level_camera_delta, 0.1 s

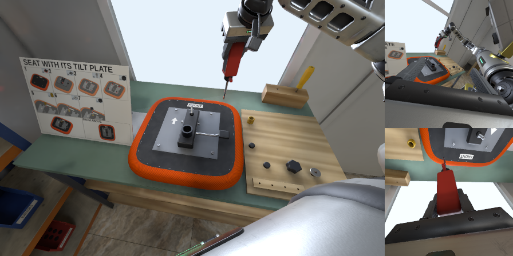R 126 208 476, -8 88 46, -99 0 -17, 42. L -346 98 42, 83 7 55, 55 -17 -82, 110. Base. Head -21 50. Camera 513, 0 77 64, 100 0 0

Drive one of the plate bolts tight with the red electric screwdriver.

R466517483500493501460 L500500500 B500500500
